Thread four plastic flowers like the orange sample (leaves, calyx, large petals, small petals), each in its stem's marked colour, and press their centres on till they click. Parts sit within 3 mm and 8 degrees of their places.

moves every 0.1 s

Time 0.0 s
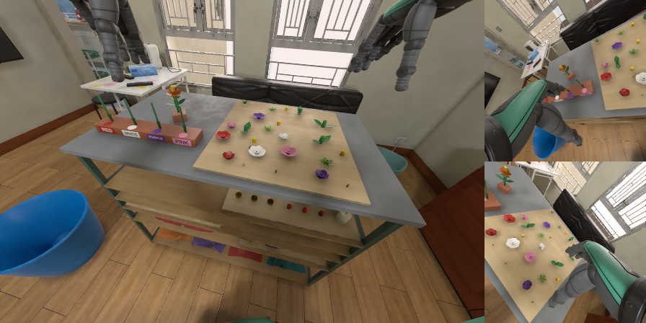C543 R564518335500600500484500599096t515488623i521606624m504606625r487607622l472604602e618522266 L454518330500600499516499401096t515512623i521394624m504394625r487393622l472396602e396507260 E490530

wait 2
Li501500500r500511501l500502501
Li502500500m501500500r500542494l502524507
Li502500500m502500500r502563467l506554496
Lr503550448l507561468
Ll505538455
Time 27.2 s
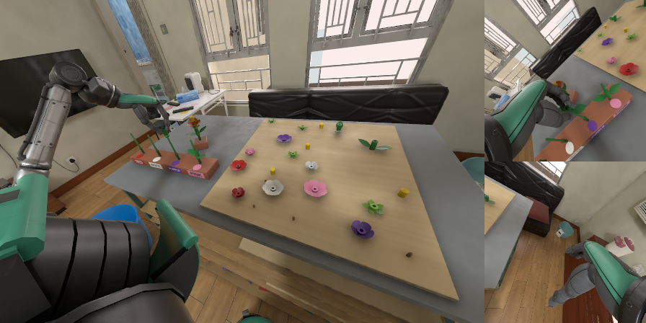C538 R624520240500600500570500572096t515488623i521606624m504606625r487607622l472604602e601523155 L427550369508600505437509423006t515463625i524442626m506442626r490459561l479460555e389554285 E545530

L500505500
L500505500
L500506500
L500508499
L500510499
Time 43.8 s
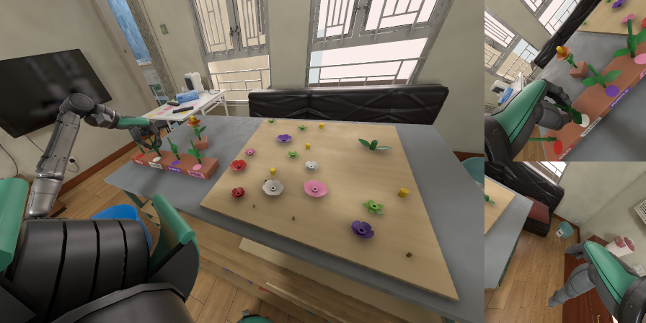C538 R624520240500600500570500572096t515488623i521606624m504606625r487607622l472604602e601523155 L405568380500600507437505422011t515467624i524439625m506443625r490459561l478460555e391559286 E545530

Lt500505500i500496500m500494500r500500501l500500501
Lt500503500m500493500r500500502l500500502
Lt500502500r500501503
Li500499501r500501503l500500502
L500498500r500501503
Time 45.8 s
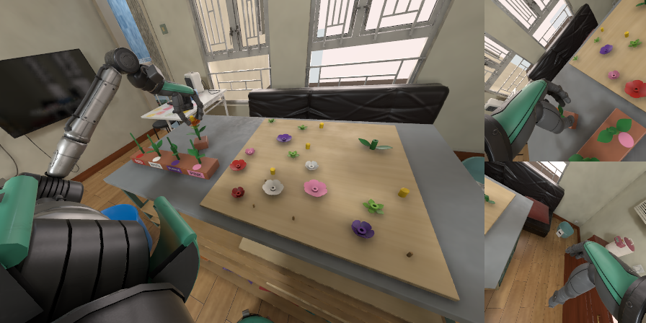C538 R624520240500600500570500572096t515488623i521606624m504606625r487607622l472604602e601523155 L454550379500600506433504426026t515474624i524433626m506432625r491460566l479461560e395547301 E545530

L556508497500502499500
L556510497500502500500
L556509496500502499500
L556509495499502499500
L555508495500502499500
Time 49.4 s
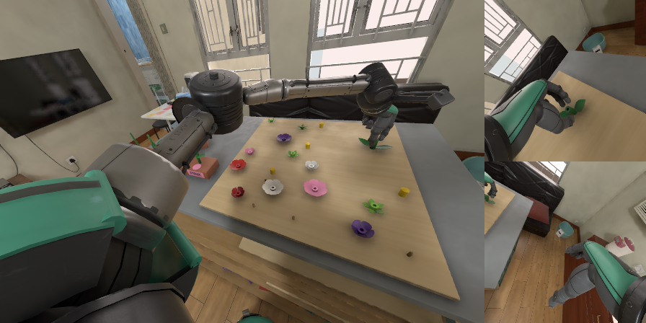C538 R624520240500600500570500572096t515488623i521606624m504606625r487607622l472604602e601523155 L590580356503600502422504438026t515474624i524433626m506432625r491460566l479461560e485524330 E545530

L500501500
hold
L500500499t500495500i500506500m500505500
hold
Lt500495500i500506500m500505500
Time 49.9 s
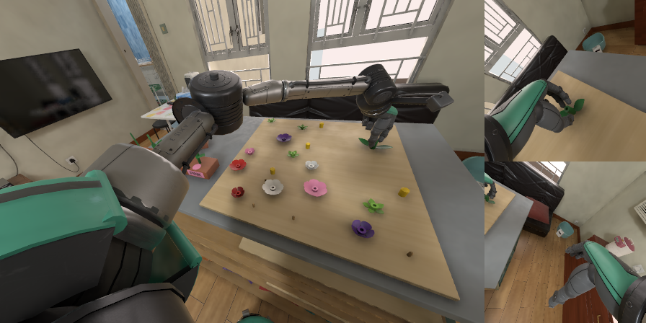C538 R624520240500600500570500572096t515488623i521606624m504606625r487607622l472604602e601523155 L590581356503600502422504438019t515471624i524437626m506436625r491460566l479461560e485525330 E545530

Lt500496500i500506500m500505500
Lt500496500i500506500m500505500
Lt500496500i500507500m500505500
Lt500501500i500502499m500505500
Lt500501500m500505500
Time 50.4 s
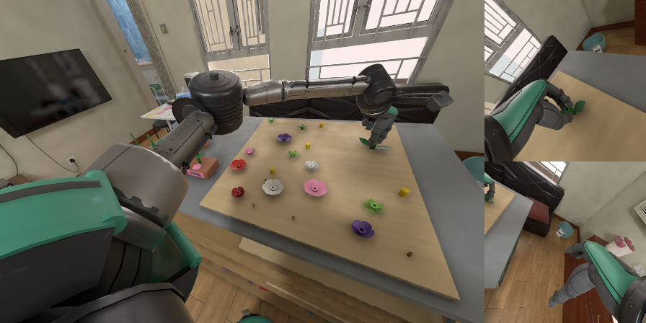C538 R624520240500600500570500572096t515488623i521606624m504606625r487607622l472604602e601523155 L590581356503600503422504438009t515467625i525444626m506443626r491460566l479461560e485525330 E545530

Lm500506500
Lt501496499i499502499m500501499
Lt501492498i499504499r499499498l500500498
Lt501493498m500500498
L500498500t500495499m500502499r500500497l500500497
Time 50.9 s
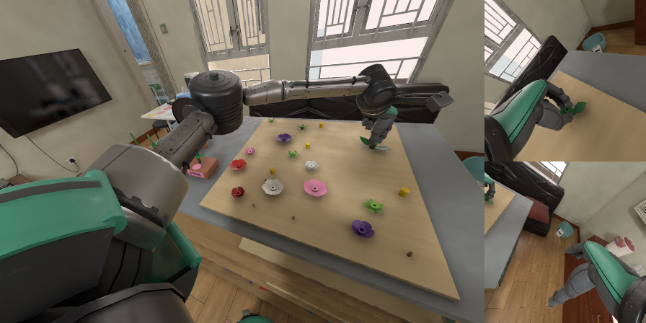C538 R624520240500600500570500572096t515488623i521606624m504606625r487607622l472604602e601523155 L590581356503600503422504438007t515467624i524444625m506445625r490459564l479461558e485525330 E545530

L500495500r500500497
L500489500l500499498
L500485500r500499498
L499486500
hold
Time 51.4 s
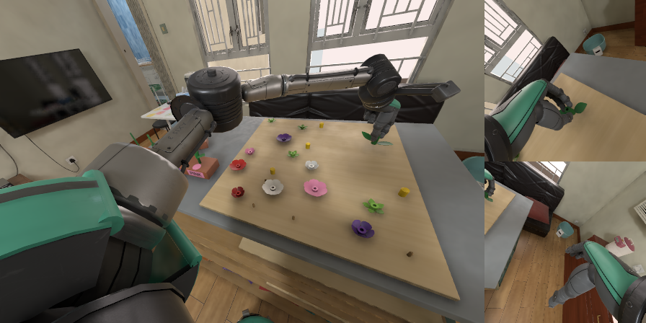C538 R624520240500600500570500572096t515488623i521606624m504606625r487607622l472604602e601523155 L590576356503600503422504438007t514467624i524444625m506446625r490459561l478460556e485523329 E545530

hold
hold
L500499500
hold
L496497500
L487494501
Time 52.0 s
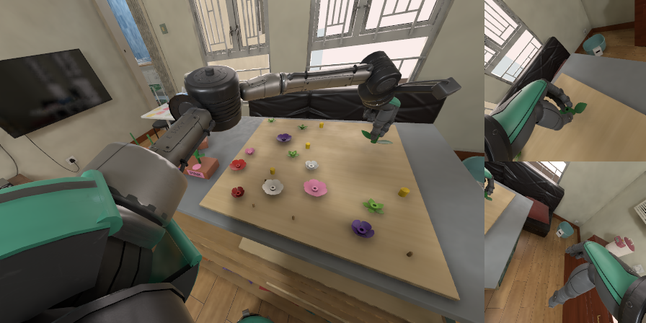C538 R624520240500600500570500572096t515488623i521606624m504606625r487607622l472604602e601523155 L589575356503600503422504438007t514467624i524444625m506446625r490459561l478460556e484523330 E545530

L475491504499499500500e477492507
L462490506499498500500e465490509
L453490507
L447490508499499500500
L445489509499498500500
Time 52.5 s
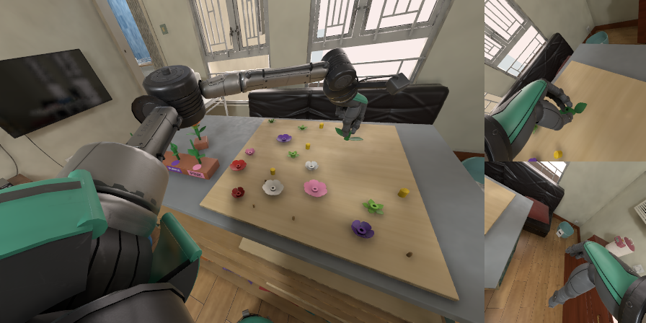C538 R624520240500600500570500572096t515488623i521606624m504606625r487607622l472604602e601523155 L571571360503600502423504436007t514467624i524444625m506446625r490459561l478460556e465520334 E545530

L444489509
L444489509499499501500e447501497
L444488509499499501500t502495499i499504499m500501500l501500499
L444488508499498500500
L444489508499498500500
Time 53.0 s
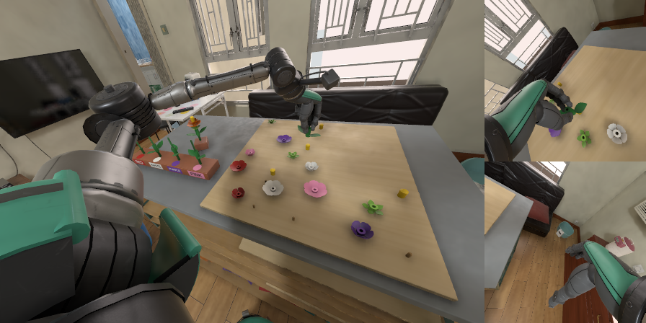C538 R624520241500600500570500572096t515488623i521606624m504606625r487607622l472604602e601523155 L539565365504600501425504434006t515467624i524445625m506446625r490459560l479460555e437523333 E545530

L444489509
L444489510499499501500
L444489510499498501500
L444489509499498500500
L444488509499498500500
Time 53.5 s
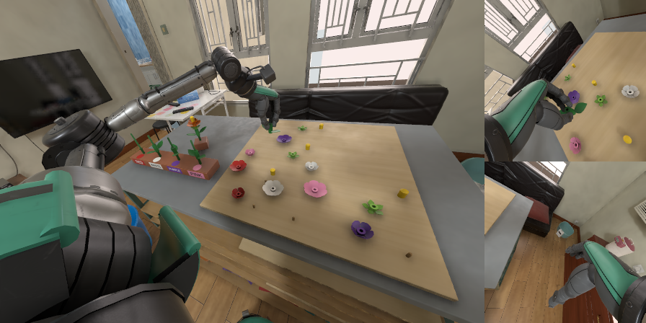C538 R624520241500600500570500572096t515488623i521606624m504606625r487607622l472604602e601523155 L510559370504600500427503431006t515467624i524445625m506446625r490459560l479460555e415530323 E545530

L444489509
L444489509500499501500e474517477
L445489509500498500500e478518477
L445489509499498500500e482519479
L445488509499498500500e486517482
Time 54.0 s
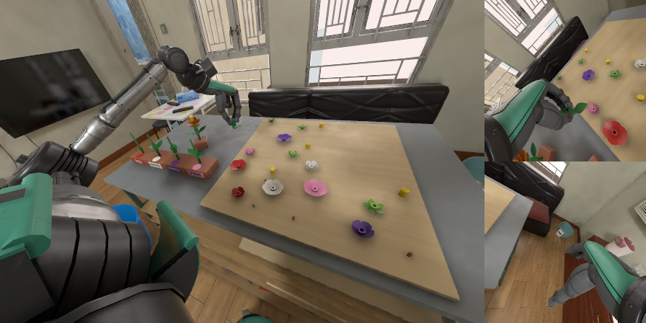C538 R624520240500600500570500572096t515488623i521606624m504606625r487607622l472604602e601523155 L482553374505600500429503429006t515467624i524445625m506446625r490459560l479460555e401539311 E545530

L444489509
L444489509499498501500
L445489509
L445489509499498500500
L445490509
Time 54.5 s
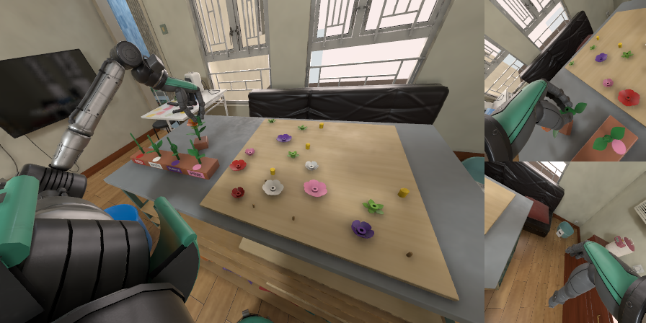C538 R624520240500600500570500572096t515488623i521606624m504606625r487607622l472604602e601523155 L453548379505600499432503427006t515467624i524445625m506446625r490459560l479460555e396545304 E545530

L444492509500498500500e497508493
L444495508
L444498509499498501500
L444499509499498501500
L444499509
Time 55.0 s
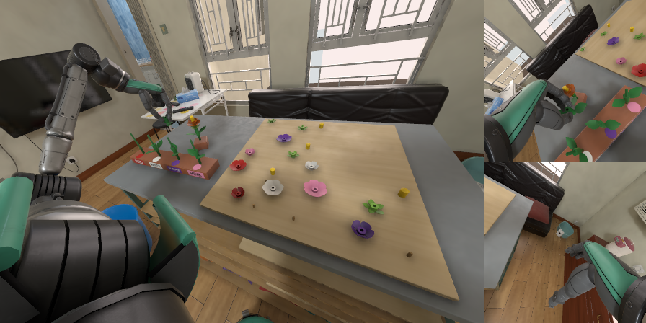C538 R624520240500600500570500572096t515488623i521606624m504606625r487607622l472604602e601523155 L427546383506600498433502425006t515467624i524445625m506446625r490459560l479460555e395546301 E545530

L443499509500498500500e503497506
L443499509
L444498509499498501500
L444498509499498501500
L448498509500498501500
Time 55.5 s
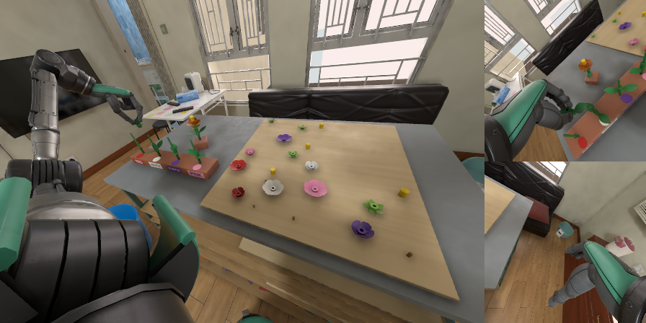C538 R624520240500600500570500572096t515488623i521606624m504606625r487607622l472604602e601523155 L394545389507600497436502423006t515467624i524445625m506446625r490459560l479460555e397541306 E545530

L454499508500498501500
L467502506
L481507504
L491507502
hold
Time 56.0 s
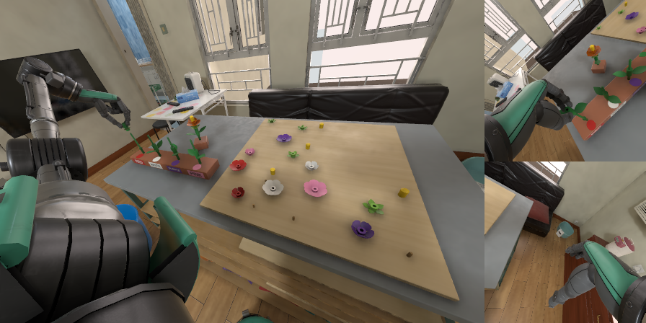C538 R624520240500600500570500572096t515488623i521606624m504606625r487607622l472604602e601523155 L382548391507600497437502422006t515467624i524445625m506446625r490459560l479460555e402533312 E545530

L499500500
hold
hold
L500502501
L500505501
L500507501
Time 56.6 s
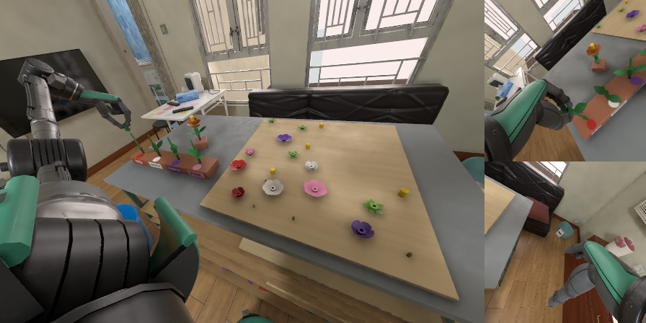C538 R624520240500600500570500572096t515488623i521606624m504606625r487607622l472604602e601523155 L382549391506600497437501422006t515467624i524445625m506446625r490459560l479460555e402534312 E545530

L501507501
L500505500
L500504499
L500505500
L500506500
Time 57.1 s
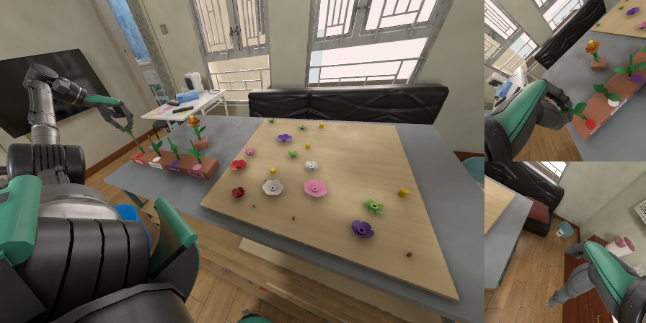C538 R624520240500600500570500572096t515488623i521606624m504606625r487607622l472604602e601523155 L382552391506600497437502422006t515467624i524445625m506446625r490459560l479460555e400536310 E545530

L500508500
L500510500
L500513500
L500516500
L500521500
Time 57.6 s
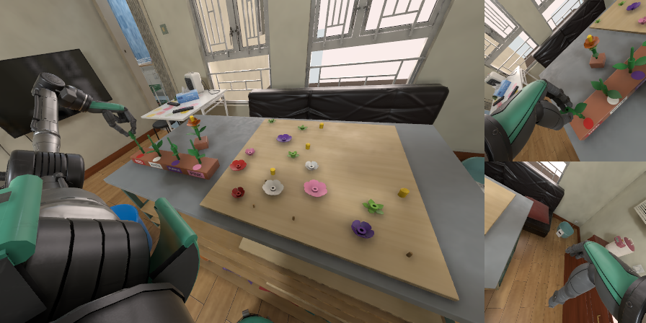C538 R624520240500600500570500572096t515488623i521606624m504606625r487607622l472604602e601523155 L382558391506600497437501422006t515467625i524445625m506446625r490459560l479460555e398539308 E545530

L500524500
L500521500
L500515500
L500509500
L500506500
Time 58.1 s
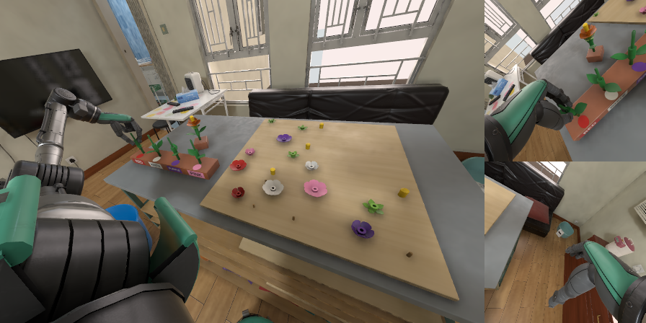C538 R624520240500600500570500572096t515488623i521606624m504606625r487607622l472604602e601523155 L382567391506600497437501422007t515467625i524445626m506446625r490459560l479460555e396543305 E545530

L500503500
hold
L500500500
hold
Lt500496499i500502499
Lt500499500i500501500m500500499
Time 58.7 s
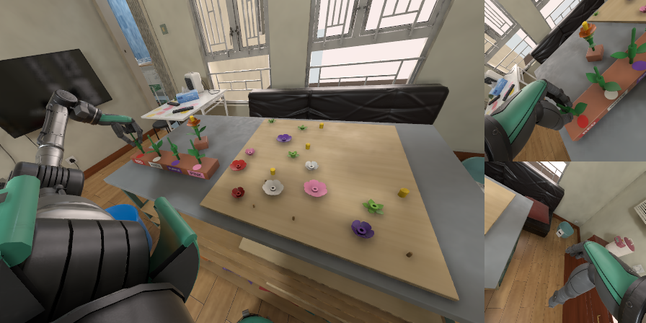C538 R624520240500600500570500572096t515488623i521606624m504606625r487607622l472604602e601523155 L382568391506600497437502422007t514467625i524444625m506446625r490459560l479460555e396543304 E545530

Lt500501500i500499500m500499500
Lt500501500m500498500
Lt500502500i500498500
Lt501502500i500497500m500497500
Lt501505500i500493500m500493500r500500501l500500501
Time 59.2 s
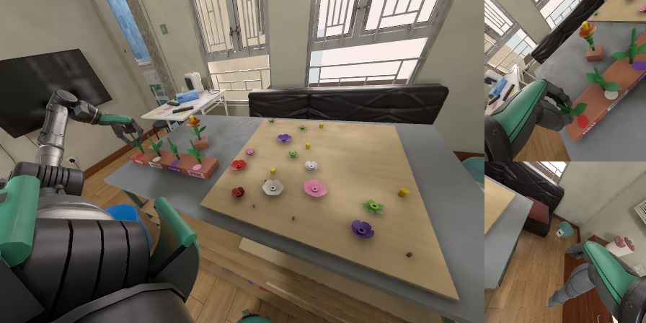C538 R624520240500600500570500572096t515488623i521606624m504606625r487607622l472604602e601523155 L382568391506600497437502422013t515470625i524441626m506443625r490459560l479460555e396543304 E545530

Lt501503500i500493500m500492500r500500502l500500502
Lt500501500l500501503
Lt500499500m500497500r500500502l500501503
L500498500r500500502
L500491500r500500502l500500502
